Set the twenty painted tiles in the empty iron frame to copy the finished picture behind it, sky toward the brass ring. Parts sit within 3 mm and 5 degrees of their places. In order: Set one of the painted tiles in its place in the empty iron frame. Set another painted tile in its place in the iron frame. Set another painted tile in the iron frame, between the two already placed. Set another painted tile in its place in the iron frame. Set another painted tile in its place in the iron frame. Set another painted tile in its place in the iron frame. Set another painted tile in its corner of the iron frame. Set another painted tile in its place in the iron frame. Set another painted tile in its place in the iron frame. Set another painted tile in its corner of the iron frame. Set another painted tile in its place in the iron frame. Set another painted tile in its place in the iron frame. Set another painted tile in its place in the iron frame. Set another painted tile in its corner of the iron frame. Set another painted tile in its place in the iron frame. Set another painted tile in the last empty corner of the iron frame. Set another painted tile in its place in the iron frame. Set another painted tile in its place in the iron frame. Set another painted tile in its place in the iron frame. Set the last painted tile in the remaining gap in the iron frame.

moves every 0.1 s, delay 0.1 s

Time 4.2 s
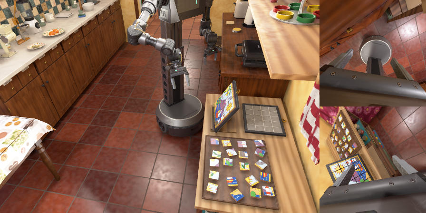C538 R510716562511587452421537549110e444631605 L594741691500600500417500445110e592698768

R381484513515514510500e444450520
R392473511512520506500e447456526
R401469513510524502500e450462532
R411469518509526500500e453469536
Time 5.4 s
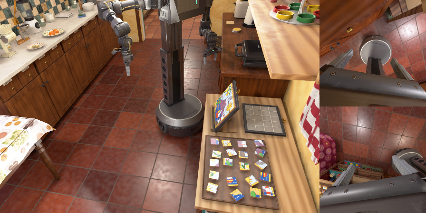C538 R427697597495600494487505599110e399605645 L594741691500600500417500445110e592699768

R487499527505512495500e489503524
R491500522504509496500e492504518
R494501516503506497500
R497500509502504498500
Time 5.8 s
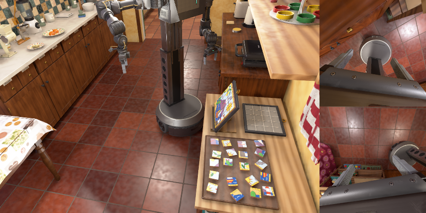C538 R423697605500600499499501600110e396606653 L594741691500600500417500445110e592698768

hold
hold
hold
B500500498
B500500490
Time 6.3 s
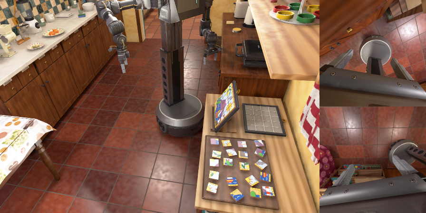C538 R423697605500600500500500600110e395606654 L594741691500600500417500445110e592698768

B500500479
R499500501 B500500466
B500500456
R498500502 B500500446
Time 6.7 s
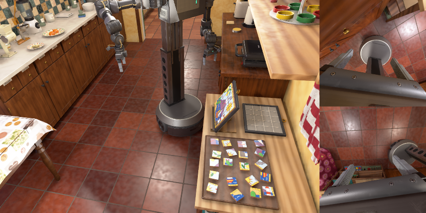C538 R413697615500600500509500600110e389606666 L590741685500600500412500452110e595698762

L499500500 B500500438
B500500430
B500500424
R500500501 B500500420
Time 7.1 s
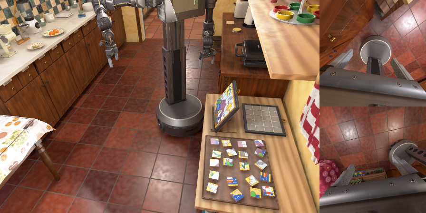C538 R394697636500600500525500597110e378606694 L581741676500600500406500467110e599698749

B500500417
L500499500 B500500416
B500500417
B500500418
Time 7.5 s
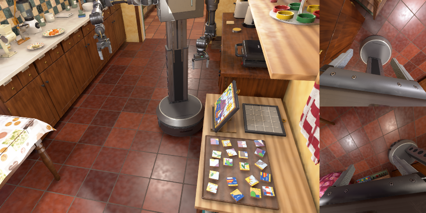C538 R374697671500600500547500588110e372606731 L565741666500600500401500490110e600698732

B500500421
B500500426
B500500434
B500500442
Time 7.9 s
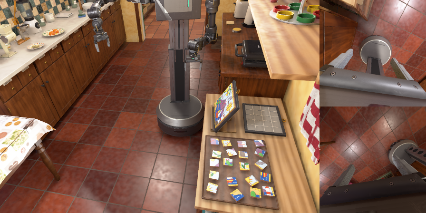C538 R364697706500600500565500576110e375606765 L549741660500600500401500512110e597698718

B500500451
B500500462
R500500498 B500500473
B500500484
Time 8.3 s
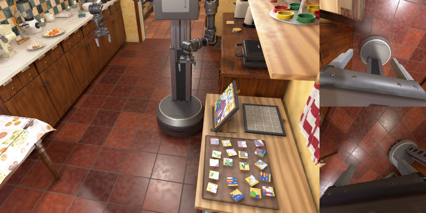C538 R361697728500600500574500567110e379606782 L539741658500600500403500525110e595698710

R500500497 L501501500 B502500494
B510500499
B524500501
L500500497 B538500501
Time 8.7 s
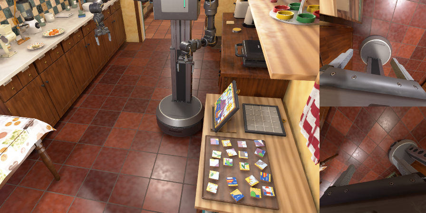C538 R360697729500600499576500565110e378606780 L537741656500600500404500527110e593698705

B550500501
R499501495 B559500501
B564500501
B565500501
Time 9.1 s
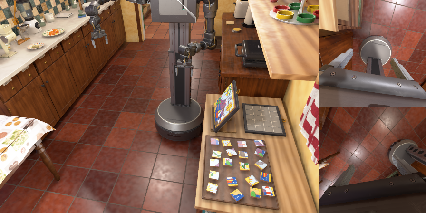C538 R354697704500600500575500566110e372606758 L530741631500600500404500527110e587698684

B564500501
B558500500
B550500500
B538500500
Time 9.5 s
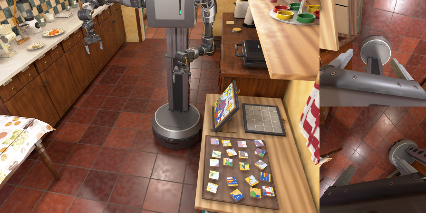C538 R348697683500600500575500566110e366606734 L525741610500600500404500526110e581698660

B524500501
B510500501
hold
B500500500
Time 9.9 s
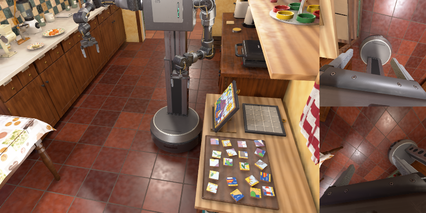C538 R345697674500600500575500566110e364606728 L522741602500600500404500526110e579698654

B502500499
B504500499
B505500500
B506500500
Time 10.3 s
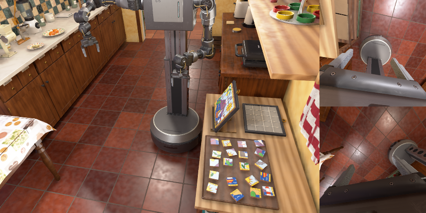C538 R345697674500600500575500566110e364606727 L522741602500600500404500526110e579698653

B506500500
B507500500
B507500500
B509500500
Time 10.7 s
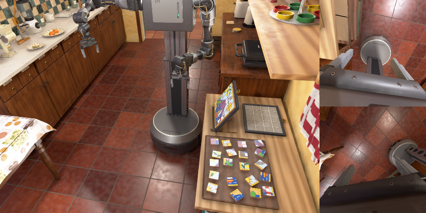C538 R345697672500600500575500566110e363606724 L522741599500600500404500526110e578698651

B509500500
B510500500
B510500500
B511500500
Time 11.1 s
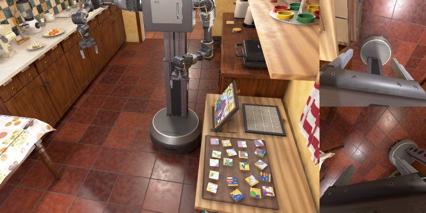C538 R344697668500600500575500566110e362606720 L521741595500600500404500526110e577698647

B511500501
B511500501
B511500500
B512500500
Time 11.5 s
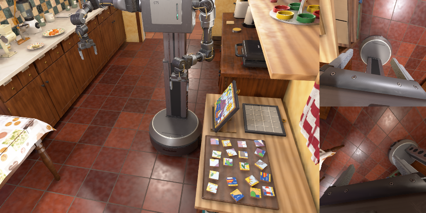C538 R342697663500600500575500566110e361606716 L519741590500600500404500526110e576698643

B512500500
B511500500
B511500500
B511500500
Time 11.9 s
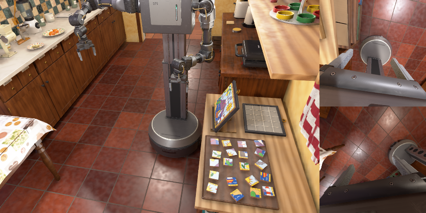C538 R341697659500600500575500566110e360606711 L518741586500600500404500526110e575698638

B511500500
B510500500
B509500500
B509500500
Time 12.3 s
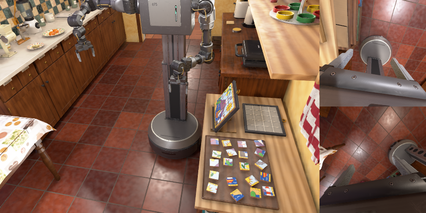C538 R340697655500600500575500566110e358606707 L517741582500600500404500526110e574698634

B508500500
B508500500
B507500500
B506500500
